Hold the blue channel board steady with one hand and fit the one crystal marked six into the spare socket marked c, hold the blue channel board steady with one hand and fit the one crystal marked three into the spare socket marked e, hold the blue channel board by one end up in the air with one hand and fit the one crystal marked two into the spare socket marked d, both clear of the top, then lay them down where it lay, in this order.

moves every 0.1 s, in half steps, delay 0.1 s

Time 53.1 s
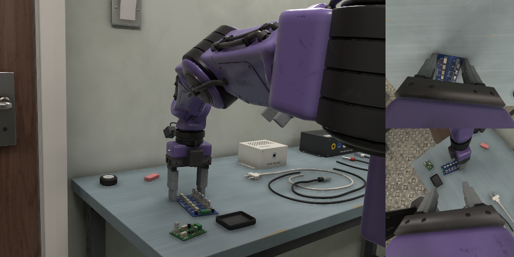C510 R544528459437576487481500598060e661480454 L499578464500600500591500540067e510499384

L500494500
L500486500500498500504
L500472500
L500458498502500500517e489450492
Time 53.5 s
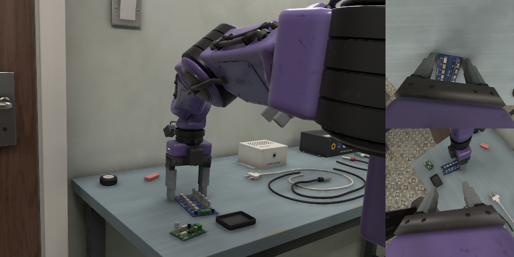C510 R544528459437576487481500598060e661480454 L499577464500600500591500541069e510499384

L502442490508500503500
L501430482514500504500
L507422467523500506500
L511418455531500507500
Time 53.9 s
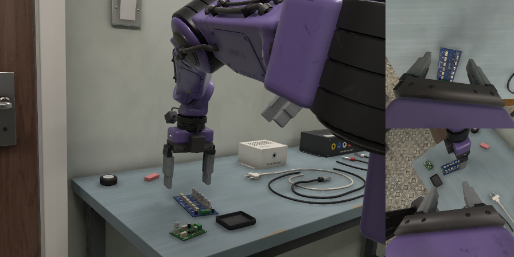C510 R544529459437576487481500598060e661479454 L499568463498600505591500541086e506487382

L515416444537500508500
L518414438539500508500
L519420440539502508500
L516430448535502507500
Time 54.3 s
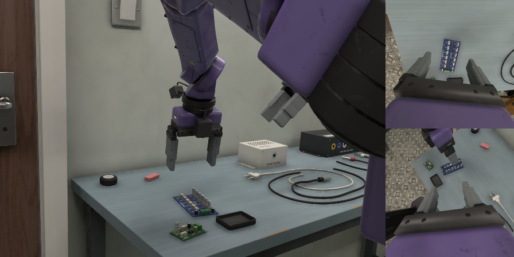C510 R543528459437576487481500598060e661479454 L501553454493596526591495541086e497464368

L512448459525502506500e510430437
L508466473516500504500
L504482484508500501500
hold
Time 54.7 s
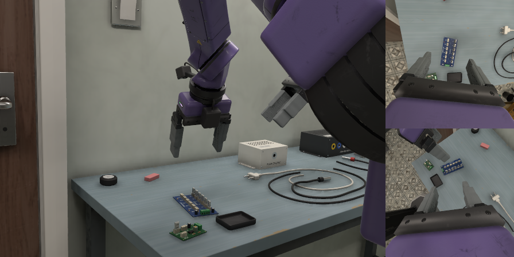C510 R544528459437576487481500598060e661480454 L503545448490591540592493539086e497450356

hold
hold
hold
hold
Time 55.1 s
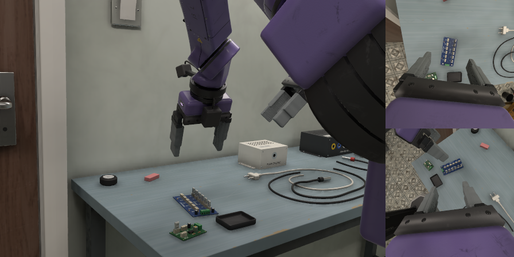C510 R543528459437576487481500598060e661480454 L503544447490591541592492539086e497449355

hold
hold
L500500500
hold
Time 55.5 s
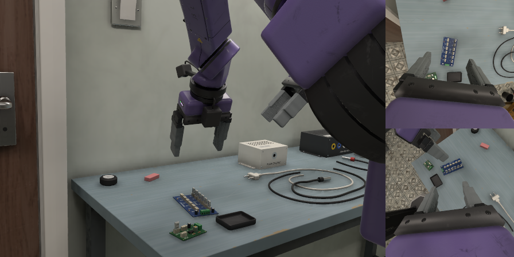C510 R544528459437576487481500598060e661480454 L503544447490591541592492539086e497449355

hold
hold
